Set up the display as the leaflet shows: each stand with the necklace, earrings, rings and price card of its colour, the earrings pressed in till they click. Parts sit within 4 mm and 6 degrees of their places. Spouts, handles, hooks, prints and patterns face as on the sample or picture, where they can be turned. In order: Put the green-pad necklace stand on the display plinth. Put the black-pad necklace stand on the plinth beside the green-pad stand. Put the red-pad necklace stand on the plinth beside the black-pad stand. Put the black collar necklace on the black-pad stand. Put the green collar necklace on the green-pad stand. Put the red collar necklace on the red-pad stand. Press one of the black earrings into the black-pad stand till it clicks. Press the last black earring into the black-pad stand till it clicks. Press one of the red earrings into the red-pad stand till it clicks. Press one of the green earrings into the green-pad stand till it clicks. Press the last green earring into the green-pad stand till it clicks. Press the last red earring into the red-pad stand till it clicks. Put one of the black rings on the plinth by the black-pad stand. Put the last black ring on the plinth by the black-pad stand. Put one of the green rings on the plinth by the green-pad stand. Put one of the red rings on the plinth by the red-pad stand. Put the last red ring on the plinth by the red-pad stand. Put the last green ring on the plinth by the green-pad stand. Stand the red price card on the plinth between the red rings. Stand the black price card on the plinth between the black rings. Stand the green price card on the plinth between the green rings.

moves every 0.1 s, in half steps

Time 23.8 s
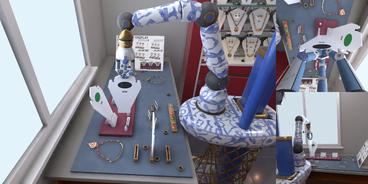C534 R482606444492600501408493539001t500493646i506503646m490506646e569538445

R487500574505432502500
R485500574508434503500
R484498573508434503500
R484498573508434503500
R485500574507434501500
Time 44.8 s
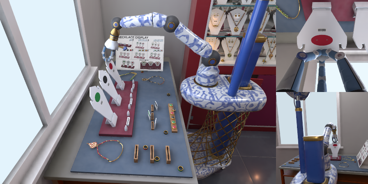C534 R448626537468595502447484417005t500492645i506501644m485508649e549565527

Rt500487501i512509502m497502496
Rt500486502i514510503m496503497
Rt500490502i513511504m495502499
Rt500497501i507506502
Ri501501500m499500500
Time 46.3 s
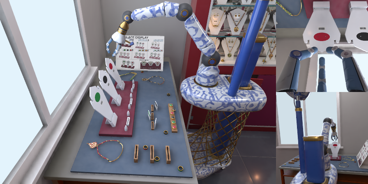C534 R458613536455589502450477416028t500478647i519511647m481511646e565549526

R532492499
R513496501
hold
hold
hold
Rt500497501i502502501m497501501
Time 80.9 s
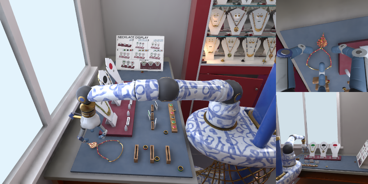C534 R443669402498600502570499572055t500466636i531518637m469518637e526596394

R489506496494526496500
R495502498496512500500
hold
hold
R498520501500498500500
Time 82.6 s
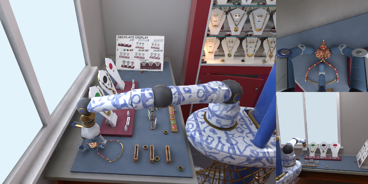C534 R442685402500600500574500567052t500467635i530517635m470517636e522607399

R501504502t500505497i496498496m504498496
R501504502t500502498i496498498m504498498
Ri496498499m504498499
R500502500i496497500m505497500
Rt500502500i496497500m505497500
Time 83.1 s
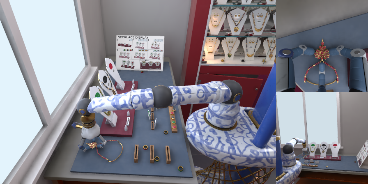C534 R442686402500600500574500567041t500470633i524514633m476514633e522608399

Ri501500500m500500499
Rt500504500i501501500m499501499
Rt500506500
Rt500501499i497499499m503499499
Rt500503498i492496497m508495497
R500498500t500505496i488493494m512493494
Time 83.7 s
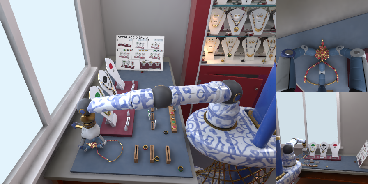C534 R442686402500600500574500567037t500474632i523513632m477513632e522608399

R500488500t500507496i488493494m512493494
R500478500i489494494m510494495
R500464500
R500456500m510495495
R500460500
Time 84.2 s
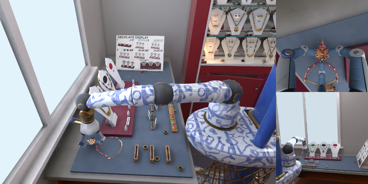C534 R442678402500600500574500567036t500474632i523513632m478512632e522604399

R500468500
R501482502
R502492499
R502498499
hold
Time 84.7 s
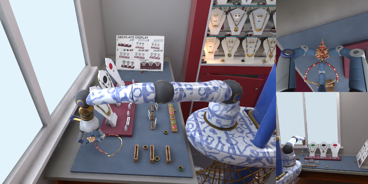C534 R442674402500600500574500567036t500474632i523513632m478512632e523602399

R503498501
R520496500
R544494496e530452443
R571488493e549430426
R592484495500498500500e562418427
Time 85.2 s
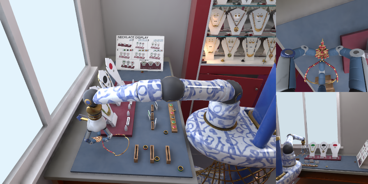C534 R453673401499600500574501567036t500474632i523513632m478512632e529592389

R603482501503488501500i490493494e570410441
R601480513503476503500e571414458
R583480530507460506500
R557478545508446509500
R532480554509438511500
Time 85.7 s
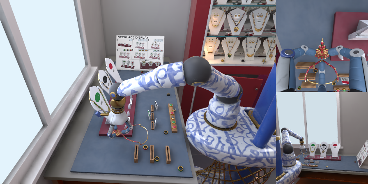C534 R474667409491600502547502588036t500474632i523513632m478512632e546569380

R516480556510436513500
R508482558512438512500
R506482559512438512500
R505482557512436512500
R506480559515436513500
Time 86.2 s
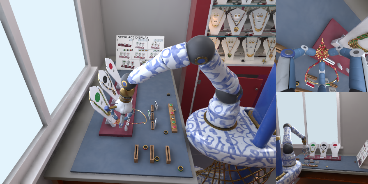C534 R475663424477597503490494599036t500474632i523513632m478512632e551556393

R506482559519438514500
R507482556521440513500
R507482556523440512500
R506482559523440512500
R506482559524440511500
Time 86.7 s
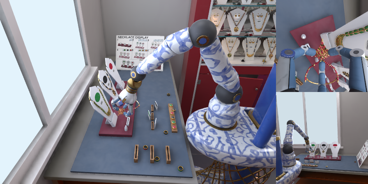C534 R476658438464593505445474579036t500474632i523513632m478512632e556547410

R505482557525442513500
R506484550523446512500
R506486543520452511500
R504488533514464507500
R501492523509476505500
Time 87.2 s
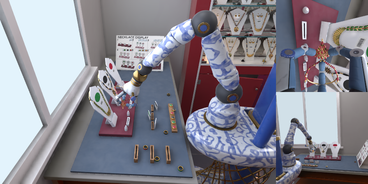C534 R477654451453588503420455541036t500474632i523513632m478512632e562543427

R500496511
R502500504503496501500
hold
hold
Ri490492493m509496495
B498496500
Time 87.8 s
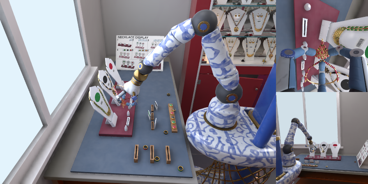C534 R477654452451587503419453535036t500474632i523513632m479512632e563543429

B493490500
B488484500
B484478499
R500498500 B480472499
B477467500
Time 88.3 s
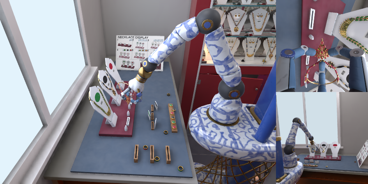C534 R484654462451587503419453535036t500473632i523513632m479512632e570543438

Rm508495496 B475464500
B473462499
B472461499
B472462499
B474463499
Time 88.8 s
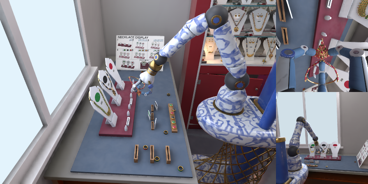C534 R500654482451587503419453535036t500473632i523512632m479512632e586543458

B476466499
B479470500
B482475500
B486481500
B491488500
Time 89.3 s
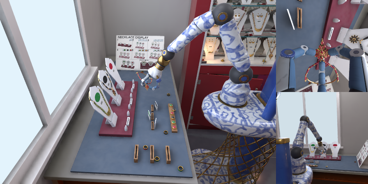C534 R512654496451587503419453535036t500473632i523512632m479512632e598543472

B496494500
hold
hold
hold
hold
